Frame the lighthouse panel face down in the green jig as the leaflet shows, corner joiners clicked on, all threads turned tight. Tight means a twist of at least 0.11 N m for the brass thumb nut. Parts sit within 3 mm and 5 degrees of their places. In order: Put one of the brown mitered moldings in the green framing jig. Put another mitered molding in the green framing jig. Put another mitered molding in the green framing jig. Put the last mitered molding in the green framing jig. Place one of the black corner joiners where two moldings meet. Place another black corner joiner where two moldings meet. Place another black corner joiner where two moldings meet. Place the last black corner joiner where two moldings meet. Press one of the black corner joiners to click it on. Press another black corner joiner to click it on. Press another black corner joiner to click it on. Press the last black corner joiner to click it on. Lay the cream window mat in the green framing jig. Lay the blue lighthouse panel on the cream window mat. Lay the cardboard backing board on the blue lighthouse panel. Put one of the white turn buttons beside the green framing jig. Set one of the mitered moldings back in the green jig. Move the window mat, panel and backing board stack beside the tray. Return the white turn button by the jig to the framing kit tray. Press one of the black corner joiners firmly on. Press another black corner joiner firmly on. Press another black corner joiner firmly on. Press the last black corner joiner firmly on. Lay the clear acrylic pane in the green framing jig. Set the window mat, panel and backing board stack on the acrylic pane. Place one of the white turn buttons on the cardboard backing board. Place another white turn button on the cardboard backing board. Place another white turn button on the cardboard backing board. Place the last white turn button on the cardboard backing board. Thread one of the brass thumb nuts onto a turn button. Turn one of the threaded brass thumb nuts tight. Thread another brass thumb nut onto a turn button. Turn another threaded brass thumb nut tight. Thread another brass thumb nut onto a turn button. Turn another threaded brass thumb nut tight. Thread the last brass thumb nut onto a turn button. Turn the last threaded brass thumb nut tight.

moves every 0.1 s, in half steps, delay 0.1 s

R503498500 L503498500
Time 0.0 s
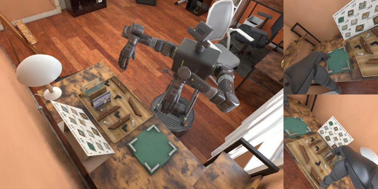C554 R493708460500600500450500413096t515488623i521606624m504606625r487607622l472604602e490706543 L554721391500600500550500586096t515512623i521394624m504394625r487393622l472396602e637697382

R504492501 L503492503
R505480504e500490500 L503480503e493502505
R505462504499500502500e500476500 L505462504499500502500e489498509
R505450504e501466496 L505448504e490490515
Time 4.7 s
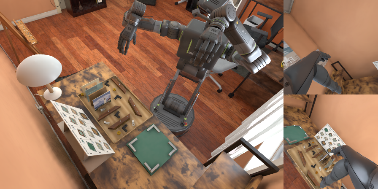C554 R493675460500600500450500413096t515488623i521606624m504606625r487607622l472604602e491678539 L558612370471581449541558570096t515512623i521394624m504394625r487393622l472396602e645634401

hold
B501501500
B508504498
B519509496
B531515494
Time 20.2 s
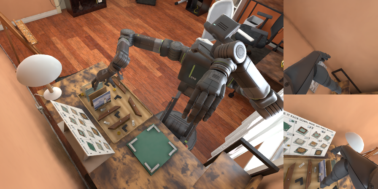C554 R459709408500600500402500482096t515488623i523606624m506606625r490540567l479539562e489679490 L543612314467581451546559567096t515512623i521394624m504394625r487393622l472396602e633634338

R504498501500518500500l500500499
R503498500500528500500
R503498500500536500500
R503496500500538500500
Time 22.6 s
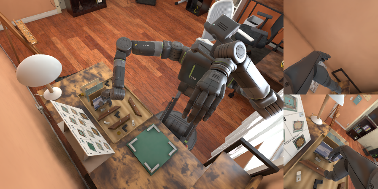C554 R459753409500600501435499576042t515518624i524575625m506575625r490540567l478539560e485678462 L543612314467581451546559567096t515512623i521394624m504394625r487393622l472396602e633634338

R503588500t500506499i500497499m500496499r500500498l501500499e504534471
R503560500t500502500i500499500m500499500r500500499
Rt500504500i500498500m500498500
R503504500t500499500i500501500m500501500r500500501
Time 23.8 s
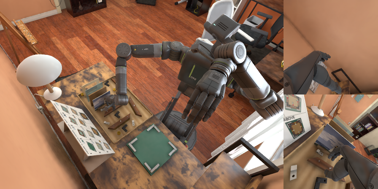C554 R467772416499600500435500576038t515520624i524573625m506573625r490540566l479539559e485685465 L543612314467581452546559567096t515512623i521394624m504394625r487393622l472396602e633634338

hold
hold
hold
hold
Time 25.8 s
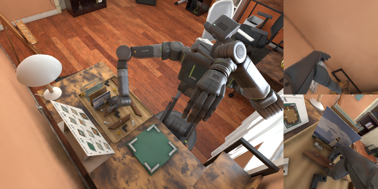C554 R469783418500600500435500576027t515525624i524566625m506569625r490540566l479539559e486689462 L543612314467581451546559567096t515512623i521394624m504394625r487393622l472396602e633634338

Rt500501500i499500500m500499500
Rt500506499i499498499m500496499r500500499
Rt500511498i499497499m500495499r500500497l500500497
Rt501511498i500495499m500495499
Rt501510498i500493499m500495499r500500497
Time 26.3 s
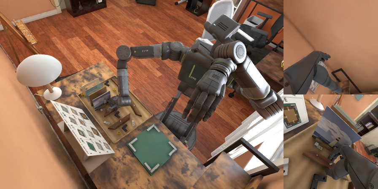C554 R469783418500600500435500576024t515527624i523566625m506566625r490540564l479539557e486689462 L543612314467581452546559567096t515512623i521394624m504394625r487393622l472396602e633634338

Rr500500497l501501498
Ri499493498l501501498
Rt501511497r500500497l500500498
Rl500500498
Rr500500497l500500498
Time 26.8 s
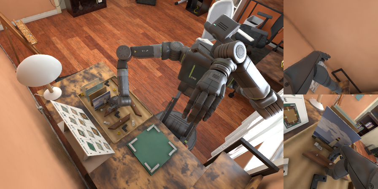C554 R469783418500600500435500576024t515527624i523565625m507566625r491540560l479540554e486689462 L543612314467581451546559567096t515512623i521394624m504394625r487393622l472396602e633634338

R503494500
R503470500r499501498l500501498
R503444500
R507428498500498500500
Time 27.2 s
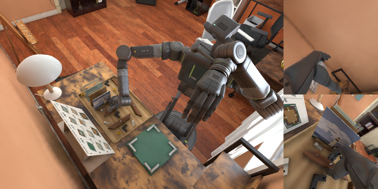C554 R469779418500600500435500576024t515527624i523565625m507566625r490541557l479541552e485687464 L543612314467581452546559567096t515512623i521394624m504394625r487393622l472396602e633634338

R516428490500492500500r500501499l500501499
R538444478500482500500e498476499
R560464462500470500500e499482483
R572484451500464500500r500502499e500492463
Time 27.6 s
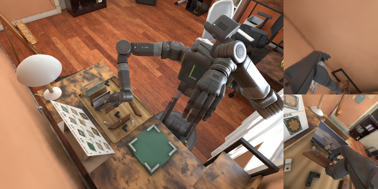C554 R473767415500600500429500570024t515527624i523565625m507566625r490542556l478542551e485682465 L543612314467581451546559567096t515512623i521394624m504394625r487393622l472396602e633634338

R576494449500462500500
R579498449500462500500
R577496451500462500500
R579498449500460500500
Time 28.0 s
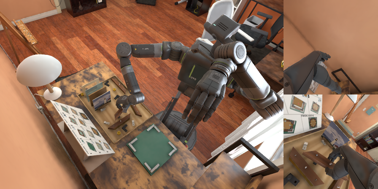C554 R488766405500600500413500549024t515527624i523565625m507566625r490543556l478542551e486683455 L543612314467581452546559567096t515512623i521394624m504394625r487393622l472396602e633634338

R579498449500460500500e510500440
R577498448500462500500e511498438
R577496448500462500500e516500437
R577498451500462500500e517506441
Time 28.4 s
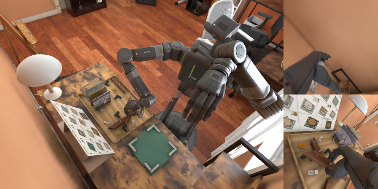C554 R503766394500600500403500524024t515527624i523565625m507566625r490543556l478542551e488683443 L543612314467581451546559567096t515512623i521394624m504394625r487393622l472396602e633634338

R577496451500460500500e520506441
R577496451498460499500e524502439
R579498449498460499500e528504437
R577496448500462500500e532504435
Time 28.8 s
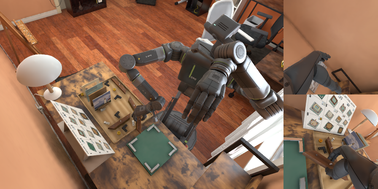C554 R518766384500600500400500497024t515527624i523565625m507566625r490543556l478542551e493684430 L543612314467581452546559567096t515512623i521394624m504394625r487393622l472396602e633634338

R579498449500462500500e533502438
R577498451500462500500e536502441
R576496449498462499500e536502447
R577498451498460499500e538500448
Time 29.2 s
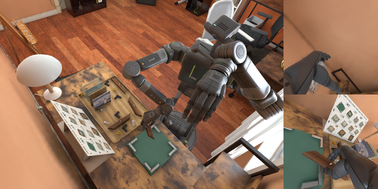C554 R534766374500600501404500470024t515527624i523565625m507566625r490543556l478542551e500685418 L543612314467581452546559567096t515512623i521394624m504394625r487393622l472396602e633634338

R576498449498460499500e539498449
R576496449500462500500e541498450
R573498452500464500500e542502455
R557516465498472499500t502510498m499495498
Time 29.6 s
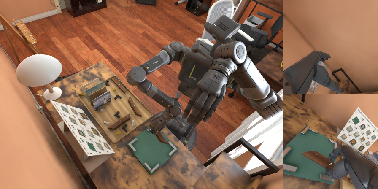C554 R549766363500600501416500446024t515527624i523565625m507566625r490543556l478542551e508685408 L543612314467581452546559567096t515512623i521394624m504394625r487393622l472396602e633634339

R537532479498480499500e522534484
R516528490e508532497
hold
hold
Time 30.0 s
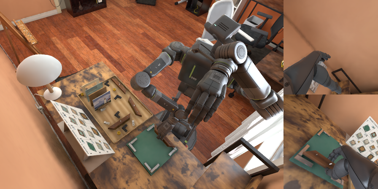C554 R555771359500600501423501436024t516526624i523565625m506565625r490543556l478542551e511689406 L543612314467581452546559567096t515512623i521394624m504394625r487393622l472396602e633634338

hold
hold
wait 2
R499498502
Rt500511497m500496498
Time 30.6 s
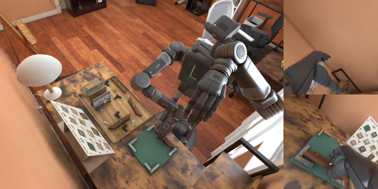C554 R555771359500600500423500436024t516526624i523565625m506565625r490543556l478542551e511689406 L543612314467581452546559567096t515512623i521394624m504394625r487393622l472396602e633634338

hold
R500498503
hold
hold
R499508502498498499500
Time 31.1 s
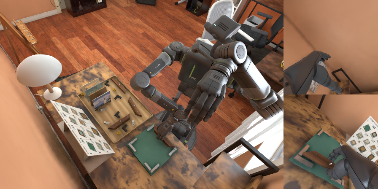C554 R555772359500600500423500436024t515527624i523565625m506565625r490543556l478542551e510689406 L543612314467581452546559567096t515512623i521394624m504394625r487393622l472396602e633634338

R497516503500498497500
R497522503500500497500
R500522503
R502524501
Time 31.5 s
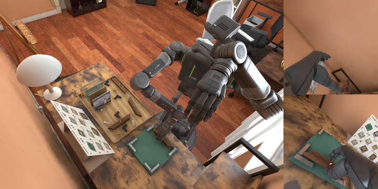C554 R555775359502600500423502436024t515527624i523565625m506566625r490543556l478542551e510692407 L543612314467581452546559567096t515512623i521394624m504394625r487393622l472396602e633634338

R502522501
R502514501
hold
R502500501
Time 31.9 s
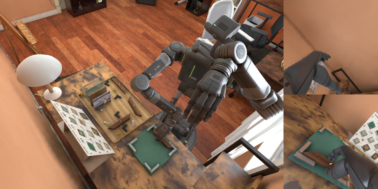C554 R555779359502600500423501436024t515527624i523565625m506566624r490543556l478542551e511695407 L543612314467581452546559567096t515512623i521394624m504394625r487393622l472396602e633634338

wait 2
Rt501505499i500497499m500498499
Rt500501500i500500501m500500501
Rt500499500i500501500m500501500
Rt500499500i500502500m500502500
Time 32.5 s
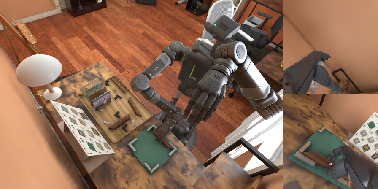C554 R555779359502600500423501436025t515525624i523565625m506566625r490543556l478542551e511695407 L543612314467581452546559567096t515512623i521394624m504394625r487393622l472396602e633634338

Rt500498500i500503500m500503500
Rt500497500i500503500m500504500
Ri500503500m500505501
hold
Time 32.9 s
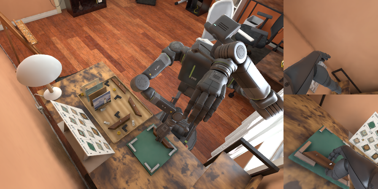C554 R555779359502600500423501436031t515523624i523569625m506568624r490543556l478542551e511695407 L543612314467581452546559567096t515512623i521394624m504394625r487393622l472396602e633634338

Rm500504501
Ri500501500r500499501l500500501
Ri500502500m500501500r500498504l500498504
Rl501497504
